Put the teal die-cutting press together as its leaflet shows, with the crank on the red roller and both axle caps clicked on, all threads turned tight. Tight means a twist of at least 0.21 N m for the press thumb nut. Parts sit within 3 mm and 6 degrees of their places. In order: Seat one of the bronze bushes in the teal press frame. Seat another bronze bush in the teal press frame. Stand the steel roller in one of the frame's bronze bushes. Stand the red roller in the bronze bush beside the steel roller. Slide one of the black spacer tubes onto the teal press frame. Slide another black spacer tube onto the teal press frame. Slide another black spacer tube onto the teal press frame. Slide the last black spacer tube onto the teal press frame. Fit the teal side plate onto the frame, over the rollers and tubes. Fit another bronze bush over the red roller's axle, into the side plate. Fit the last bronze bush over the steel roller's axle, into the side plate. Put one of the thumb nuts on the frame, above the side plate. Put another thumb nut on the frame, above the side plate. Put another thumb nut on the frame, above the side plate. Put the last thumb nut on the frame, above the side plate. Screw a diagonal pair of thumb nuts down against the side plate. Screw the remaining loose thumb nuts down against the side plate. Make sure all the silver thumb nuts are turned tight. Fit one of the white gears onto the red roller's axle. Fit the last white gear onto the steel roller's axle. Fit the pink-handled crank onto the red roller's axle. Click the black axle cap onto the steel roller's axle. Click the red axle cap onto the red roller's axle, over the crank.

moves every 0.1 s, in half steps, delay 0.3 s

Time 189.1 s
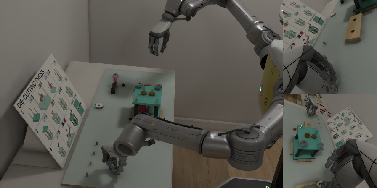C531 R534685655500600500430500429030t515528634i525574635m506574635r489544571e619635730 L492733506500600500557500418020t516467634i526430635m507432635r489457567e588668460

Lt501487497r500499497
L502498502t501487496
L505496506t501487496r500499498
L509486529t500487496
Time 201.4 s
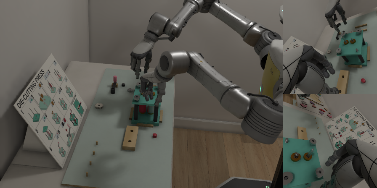C531 R513697622500600500429501430044t512510637i523597639m506546604r489543571e589635706 L523685546500600500558500418031t515473634i526426635m507426635r489457571e595643459

Rm500500496
Rt500502501i499500500
R499510510502496504500t501507501i500495501
R492524523509492509500t502510501i500491501
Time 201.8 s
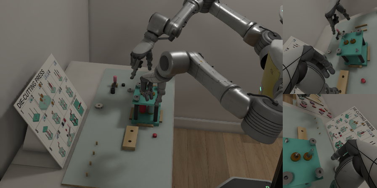C531 R513697622500600500429501430072t509490633i517611635m506546582r489543571e589635706 L523685546500600500558500418031t515473634i526426635m507426635r489457571e595643459

R488540539513488515500t502509500i500490500
R485552550518484518500i500490500
R483560556518482522500t501504499i500491498
R481560556518480522500t501506499i500490494
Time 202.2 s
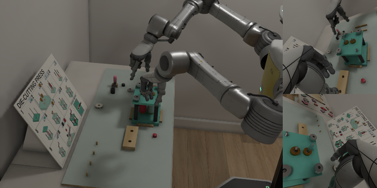C531 R511702626494600506433501426058t510500635i516602636m506547580r489543571e589638708 L523685546500600500557500418031t515473634i526426635m507426635r489457571e595643459

R481560556518480524500t502509496i500490491e506536522
R481560558518482524500t502510492i500490490
R483560556516482525500t502510490i500491494
R483560556514482525500t502510492i500496497
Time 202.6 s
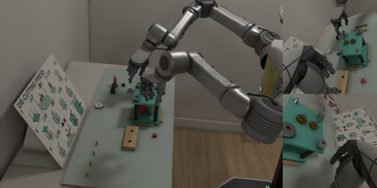C531 R506714639476596518444501417043t512508633i517588630m506547580r489543571e591645713 L523685546500600500558500418031t515473634i526426635m507426635r489457571e595643459

R485552550512484523500t502509496i500497500
R490540539510488517500t500501502i501496499
R496522522505492512500t499494504i500499500
R499508508t500497499i500499500
